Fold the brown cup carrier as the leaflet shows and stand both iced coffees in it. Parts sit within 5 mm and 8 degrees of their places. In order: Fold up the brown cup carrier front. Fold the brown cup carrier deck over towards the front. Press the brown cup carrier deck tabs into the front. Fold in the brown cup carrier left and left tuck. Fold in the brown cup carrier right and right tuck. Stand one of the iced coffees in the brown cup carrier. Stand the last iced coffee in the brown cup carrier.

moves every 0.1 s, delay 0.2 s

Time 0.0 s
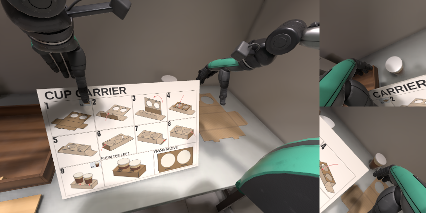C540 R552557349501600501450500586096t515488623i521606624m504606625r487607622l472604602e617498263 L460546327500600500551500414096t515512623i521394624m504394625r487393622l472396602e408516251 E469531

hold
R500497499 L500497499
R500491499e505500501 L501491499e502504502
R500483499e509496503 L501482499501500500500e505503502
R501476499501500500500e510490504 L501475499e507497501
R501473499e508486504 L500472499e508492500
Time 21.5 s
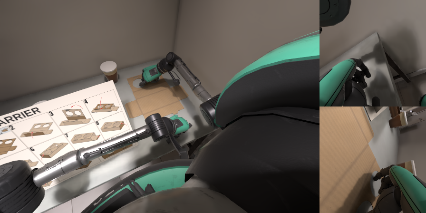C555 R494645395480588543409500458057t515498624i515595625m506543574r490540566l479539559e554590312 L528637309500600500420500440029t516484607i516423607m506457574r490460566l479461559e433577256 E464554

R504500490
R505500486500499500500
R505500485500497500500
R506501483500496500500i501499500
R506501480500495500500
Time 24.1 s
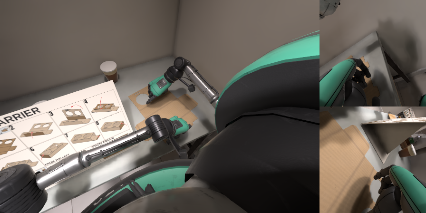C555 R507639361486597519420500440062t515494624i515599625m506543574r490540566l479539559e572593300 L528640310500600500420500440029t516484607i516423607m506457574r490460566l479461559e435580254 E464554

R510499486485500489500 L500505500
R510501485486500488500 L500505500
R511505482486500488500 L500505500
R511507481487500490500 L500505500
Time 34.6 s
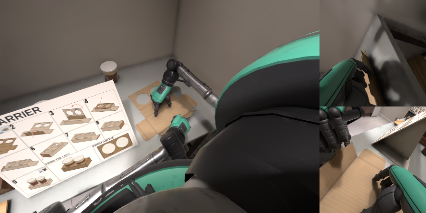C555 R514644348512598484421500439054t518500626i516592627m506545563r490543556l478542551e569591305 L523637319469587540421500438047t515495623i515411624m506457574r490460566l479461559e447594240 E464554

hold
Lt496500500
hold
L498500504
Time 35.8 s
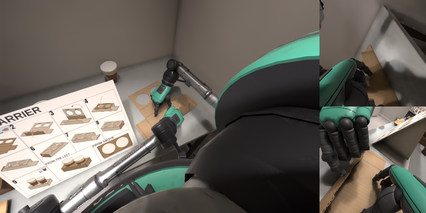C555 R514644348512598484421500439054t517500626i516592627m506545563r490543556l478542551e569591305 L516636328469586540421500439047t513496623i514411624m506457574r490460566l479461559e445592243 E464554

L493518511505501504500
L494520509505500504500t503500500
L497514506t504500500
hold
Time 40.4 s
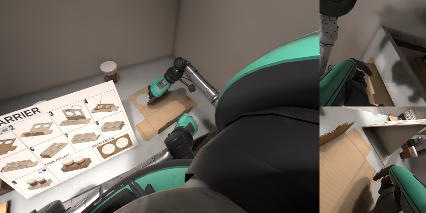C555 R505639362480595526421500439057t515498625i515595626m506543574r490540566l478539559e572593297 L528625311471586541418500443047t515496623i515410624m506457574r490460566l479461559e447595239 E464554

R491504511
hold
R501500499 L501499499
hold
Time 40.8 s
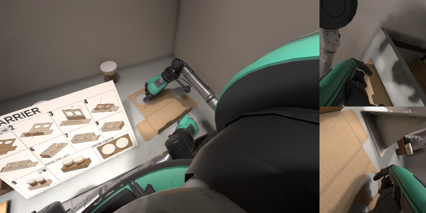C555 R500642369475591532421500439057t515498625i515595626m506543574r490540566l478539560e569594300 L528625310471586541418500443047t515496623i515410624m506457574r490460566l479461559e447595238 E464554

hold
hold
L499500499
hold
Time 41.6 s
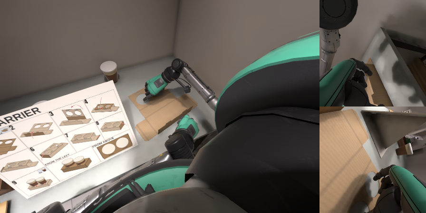C555 R500642369475591532421500439057t515498625i515595626m506543574r490540566l478539560e569594300 L528625310471586541418500443047t515496623i515410624m506457574r490460566l479461559e447595238 E464554

R502505501
R504509501500501500500 L500500500
R504509500
R503506497
R504504494
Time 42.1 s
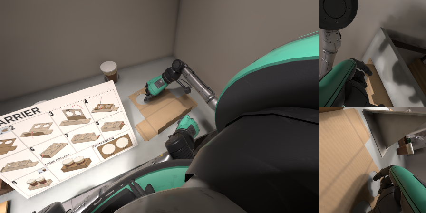C555 R501644369475591532420500439057t515498625i515595626m506543574r490540566l478539560e569594299 L528625310471586541418500443047t515496623i515410624m506457574r490460566l479461559e447595238 E464554

R506502491
R508501489t501504501i501496501
R508501487499501500500t502510501i501490501m500500497r500500497l501500498
R509501483499502500500t501515501i501484501
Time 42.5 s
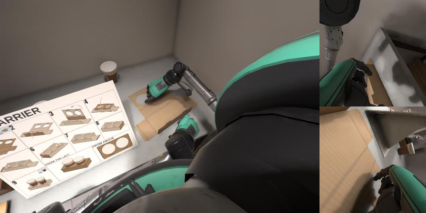C555 R503645367475591533420500440057t514498625i514596625m506543574r490540566l478539560e571594296 L528625310471586541418500443047t515496623i515410624m506457574r490460566l479461559e447595238 E464554

R510502480500502500500t502514501i501486501m500500497r500500497l501500497
R512503478500502500500t502507500i501494500m500500497r500500497
R512503476499503500500t502494500i501507500m500500497r500500497l501500498e512502475
R512503476499503499500t502488499i501513499m500500497r500500497l500500498e511501474
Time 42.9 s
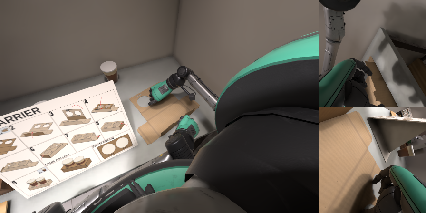C555 R507644361476591534419500442037t513511626i514582627m506543571r490540563l479539557e577595289 L528625310471586541418500443047t515496623i515410624m506457574r490460566l479461559e447595238 E464554

R511503478499502499500m500500499r500501499l500501499
R510502482499502499500m500500502r500501502l500500501
R508502485
R505502491500501500500m500500503r500500503l500499503
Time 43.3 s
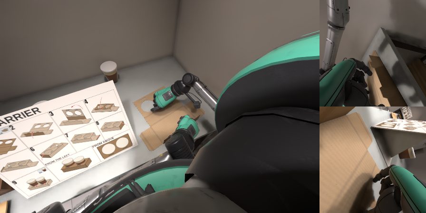C555 R511645352477591534417500444050t513502625i514592626m506543568r490541560l479540555e581595280 L528625310471586541418500443047t515496623i515410624m506457574r490460566l479461559e447595238 E464554

hold
hold
hold
R500502496
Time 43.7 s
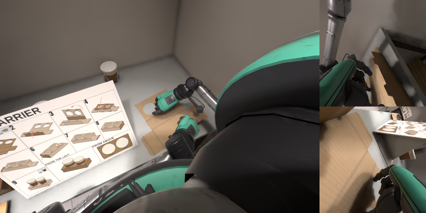C555 R513645349478591535416500446052t513501625i514593626m506543572r490541564l479539558e582594277 L528625310471586541418500443047t515496623i515410624m506457574r490460566l479461559e447595238 E464554

R499502494499501500500
R498502492499502500500
R498501493
R498501494500501500500
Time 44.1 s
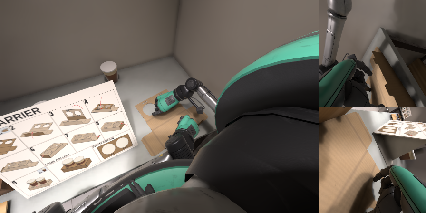C555 R513645347478591534415500447054t512500624i515593626m506543572r490541564l479539558e582594276 L528625310471586541418500443047t515496623i515410624m506457574r490460566l479461559e447595238 E464554

R498500498500501500500m500500501r500500501
R497490505498504499500t502499500i500501500m500500502l500500501
R495480512496507498500t502498500i500503500r500500502
R495481516495511497500t501497500i500503500m500500502l500500501
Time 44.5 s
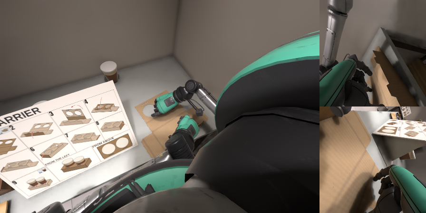C555 R512644347479592534414500449055t514499625i515594626m506543573r490541565l479539558e582594275 L528625310471586541418500443047t515496623i515410624m506457574r490460566l479461559e447595238 E464554

R496489517494513496500t500502500i500498500
R498496516493515496500t500507499i500491496
R498497516492515496500t500511493i500489492
R498498516492515496500t500512487i500489486
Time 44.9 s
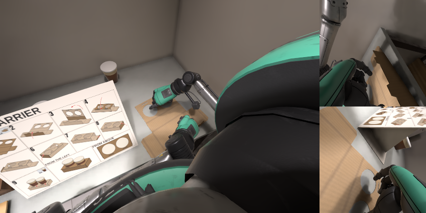C555 R511639353490595529406500465052t515500624i515592625m506543574r490541566l478539559e579595281 L528625310471586541418500443047t515496623i515410624m506457574r490460566l479461559e447595238 E464554

R498498516493515496500t501511484i501491486
R498499516493515496500t500504491i500497493e486504510
R498499516493515496500t500501497i500501500
R498499516493516496500t500505498i500496500m500500499r500500499l501500499
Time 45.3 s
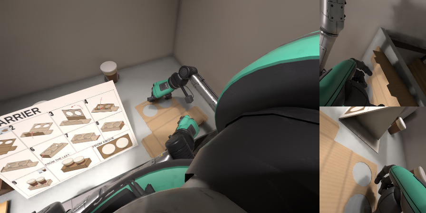C555 R510638359500598520401503485032t516515609i516579609m506543574r490541566l478539559e574596286 L528625310471586541418500443047t515496623i515410624m506457574r490460566l479461559e447595238 E464554

R498499516494516496500t501502498i501498498m500501500r499500500l501500500
R497501515494515496500t500504499i500496499m500500499
R497502515493515497500t501508498i501492497m500500497r500500497l500501498 L500501503
R494505513494516497500t499500500i500500499m500499500r500499500l500500501 L500504516499502501500
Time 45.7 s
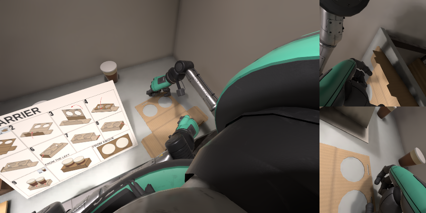C555 R510638365508599509401508507028t516517607i516577609m506544574r490541566l479539559e569597291 L528625310471586541418500443047t515496623i515410624m506457574r490460566l479461559e447595238 E464554

R492509512495516498500t500497500i500503499m500500501r500500501l500500501 L499508530498503501500
R489513510496516498500t500495500m500500502r500500502 L491512538
R489514508496516498500i500502500 L483515537
R492509504498510499500 L478516535500500500500
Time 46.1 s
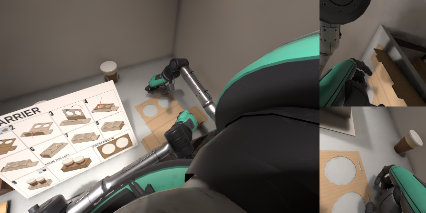C555 R507642370512599498405512528028t516517607i516576608m506543574r490540566l479539559e563598294 L527628320471587540417498445047t515496623i515410624m506457574r490460566l479461559e449592243 E464554

L478518532e490488515
L482524526e490487516
R500500500500500500500 L487528520e495491510
R500500500 L493521510
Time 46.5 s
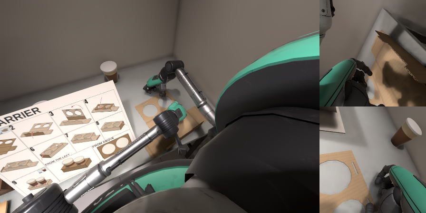C555 R505645371513599495408514536029t516517607i516577608m506543574r490540566l479539560e560598294 L519636333471587540417497445047t515496623i515410624m506457574r490460566l479461559e446588249 E464554

hold
hold
hold
hold
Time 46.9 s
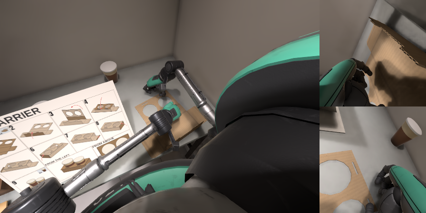C555 R505645371513599495408514536029t516517607i516577608m506543574r490540566l479539560e560598294 L517641335471587540416498445047t515496623i515410624m506457574r490460566l479461559e446587250 E464554

R500505498500499500500 L503505501500499500500
R500510496500498500500 L505511501500498500500
R500511496500498500500 L504512500500498500500
R500508499 L501510499
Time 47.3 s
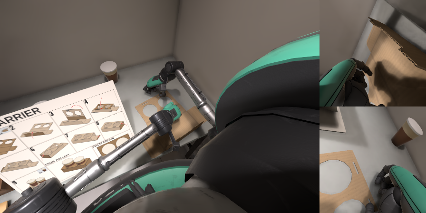C555 R505647370513599495407514535029t516517607i516577608m506543574r490540566l479539560e560598293 L518643336471587540417498444047t515496623i515410624m506457574r490460566l479461559e448588249 E464554

L499507500i501500500
Lt499500500
hold
R500501501 Li503499501
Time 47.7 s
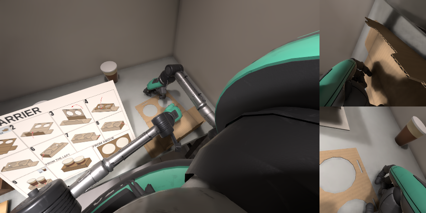C555 R505649370513599495407514534029t516517607i516577607m506543574r490540566l479539560e560598294 L519645336471587540418499443047t514496623i513412624m506457574r490460566l479461559e449588250 E464554

hold
Ri499501500 Li504498501
Lt501499500
R500501501 L498506500
Li504497500
hold
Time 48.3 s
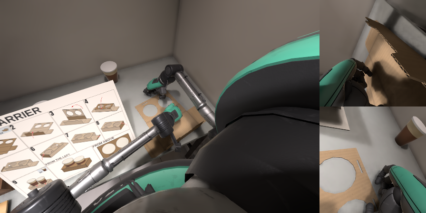C555 R505649370513599495407514534028t516517607i516577607m506543574r490540566l479539560e560598294 L519645336471587541418499443046t514495623i514412624m506457574r490460566l479461559e449589249 E464554

Ri499502501 Lt501500500
Li504497501
hold
R501502501
R501503501
R501504501i499502501 Lt500500499
Lt499500499i505496500
Ri499503502 Lt499500500
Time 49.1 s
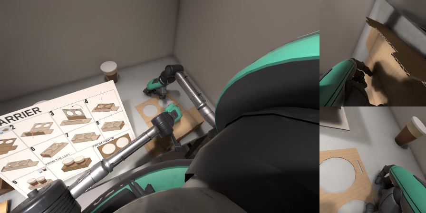C555 R505649370513599495407513534028t516517607i516577607m506543574r490540566l479539560e560598294 L519645336471587541418500443046t514495623i515412624m506457574r490460566l479461559e449589249 E464554

Lt501500501
hold
R501503500
R504502497 L499508499t499500500
R507502493i499504503 L499510499
R508502490 Li504496501
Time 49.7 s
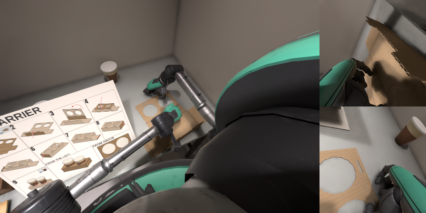C555 R505649370512599495407513534029t516517607i516577607m506543574r490540566l479539560e561598293 L518645336471587541418500443047t514496623i515411624m506457574r490460566l479461559e449589249 E464554

R507503491 L499510499
R505504494i500500501 Li504495501
R503504498i500499500 Lt501500500
R502502498i500497500
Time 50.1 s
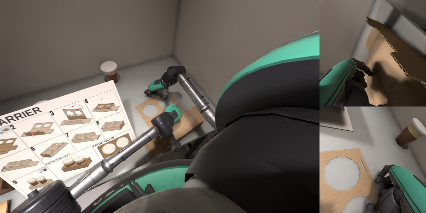C555 R508648367512599496407513535031t516517607i515581609m506543574r490540566l479539560e563599291 L519645336472586542418501443047t513496623i515412624m506457574r490460566l479461559e449589249 E464554

R502498498i500496500 Li505494500
R503495498i501495500e499501498 Lt502500500
R502492498i501494499
R503488498i501492498
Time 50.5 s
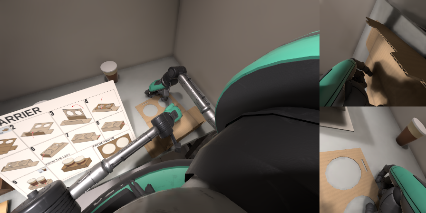C555 R508647366513599495407514535031t516517607i515582609m506543574r490540566l479539560e563599290 L519645336472587542418501443047t513496623i515412624m506457574r490460566l479461559e449589249 E464554

R504485497i501491498 Li505493500
R506481494i502491497 Lt501500500
R507479492i502490497
R509478490 Lt499500500
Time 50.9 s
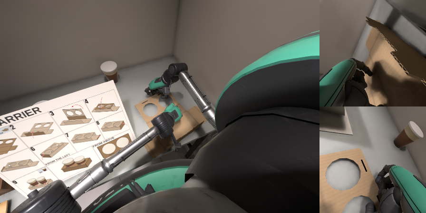C555 R508642366513599496407514535031t516517607i515582609m506543574r490540566l479539560e564599290 L519645336472587541418500443047t513496623i515411624m506457574r490460566l479461559e449589249 E464554

R510479489i502490497
R511481488 Lt498500500
R511484488i501491498 Lt501500500
R508490492 Lt502500500
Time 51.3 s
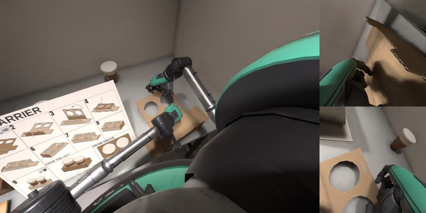C555 R511632362513599496407513535029t516517607i516578607m506543574r490540566l479539560e568598288 L519645336472587542417501443047t513496623i515410624m506457574r490460566l479461559e449589249 E464554

R505496498i501494500 Lt501500500
R498499508i500496500 Lt502500500
R493500514499499500500i500498501 L498508500t503503502i504493502
R493501511500492501500 L498501500t504503502
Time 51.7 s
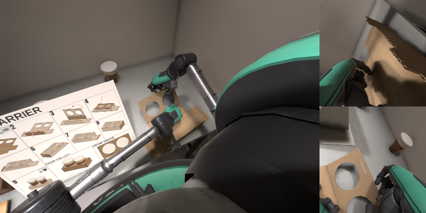C555 R512628360513599496407513535027t516517607i517574606m506543574r490540566l479539560e569598287 L519645336472587542417501444047t512496623i515410624m506457574r490460566l479461559e449589249 E464554

R496503502500485502500i499504501 L499494497t504503501i505492501
R499504497500481503500i499505501e502497506 L508492486
R499504495500481503500i499505501 L518493475t499499500i499500500
R499504495501481503500 L518500475t499497499i496505500
